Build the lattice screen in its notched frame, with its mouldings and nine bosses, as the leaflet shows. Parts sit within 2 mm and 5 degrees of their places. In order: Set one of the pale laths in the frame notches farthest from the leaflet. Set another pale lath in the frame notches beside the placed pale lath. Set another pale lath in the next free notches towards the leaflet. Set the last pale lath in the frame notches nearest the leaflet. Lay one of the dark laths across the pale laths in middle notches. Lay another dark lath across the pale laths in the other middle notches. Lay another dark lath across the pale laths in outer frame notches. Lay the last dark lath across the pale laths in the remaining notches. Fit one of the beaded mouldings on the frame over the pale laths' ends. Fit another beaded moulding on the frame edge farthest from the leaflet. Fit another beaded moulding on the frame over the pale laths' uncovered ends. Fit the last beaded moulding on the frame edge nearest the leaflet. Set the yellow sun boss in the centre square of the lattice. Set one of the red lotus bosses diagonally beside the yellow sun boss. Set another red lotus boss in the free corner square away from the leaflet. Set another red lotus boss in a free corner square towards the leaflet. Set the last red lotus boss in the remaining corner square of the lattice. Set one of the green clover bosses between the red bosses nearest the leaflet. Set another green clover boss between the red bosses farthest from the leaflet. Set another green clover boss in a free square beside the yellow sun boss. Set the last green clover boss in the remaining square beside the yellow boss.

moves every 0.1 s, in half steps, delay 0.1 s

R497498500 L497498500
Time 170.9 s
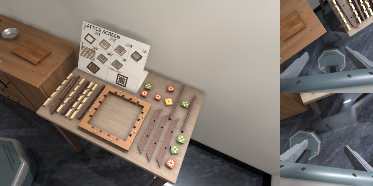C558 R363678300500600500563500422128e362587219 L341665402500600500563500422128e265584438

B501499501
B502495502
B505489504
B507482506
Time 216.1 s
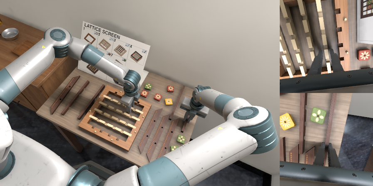C558 R579735357500600500590500457011e578610293 L500732371500600499543501591025e422638395

R493396462 L406436506500548500500e423450531
R487386437 L371448509500564500500e388450541
R485388421 L353460510500574500500
R484396407 L347472512500580500500
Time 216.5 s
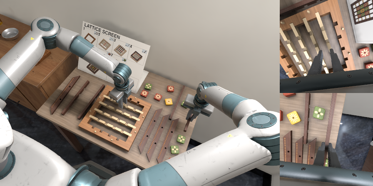C558 R578720351500600501590500457011e579601285 L487723372500600500563500578025e412630399

R485404398 L345482511501582502500
R483410392 L345488511501582502500
R483414389 L343492510500582503500
R483422392 L343494510500582503500e353490510
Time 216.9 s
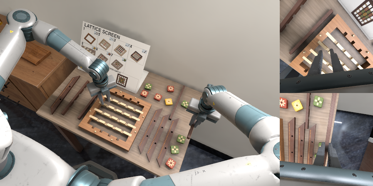C558 R576705336500600501590500457011e580592265 L463720374501600500590499543025e391626404

R483434399 L343498510500582503500e352490501
R486454417 L345502511498582501500e347494492
R490474437 L346508513498582501500e345500483
R493486462 L353514512498578501500e350506476
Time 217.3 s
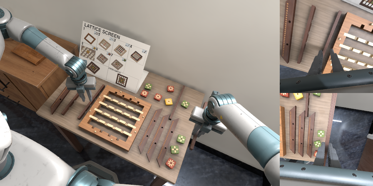C558 R574695321500600501590500457011e580590245 L439720376500600500600500500025e367625405

R495494481 L365522511501572502500e362510472
L394528506501556502500
L427530503501538502500
L460522501501522502500
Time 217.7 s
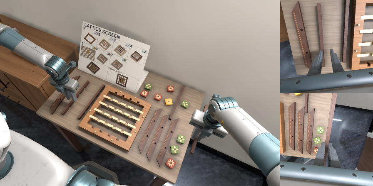C558 R573694317500600500590500457011e580591240 L419723378501600500593500464025e344626401

hold
hold
L496500498
hold
hold
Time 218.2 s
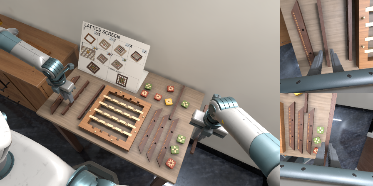C558 R573694317500600500590500457011e580591240 L416726378500600500590500457025e339628400

hold
R499498496
R502496493500502500500
R503496488500504500500
R507496482500506500500
R507496477499508498500
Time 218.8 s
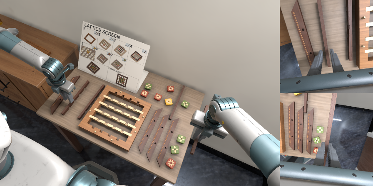C558 R574694317500600500590500457011e580591239 L415726378500600500590500457025e339628400

R510496470499508498500
R510496464499510498500
R511498459499512498500
R511500456499514498500
